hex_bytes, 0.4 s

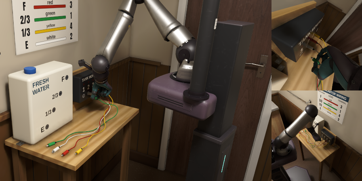R -156 527 1232, -27 96 -4, 34 13 93, 0, tips 22 37 106, 19 57 108, 6 46 61, -10 43 54, -22 42 50. Base. Camera 1420, 3 35 94, 100 -8 0

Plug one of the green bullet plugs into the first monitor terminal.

7B37F97E48117F3805FF97FD7F68067FD7EE7EC8008018148027FD80C7F4801803800800800
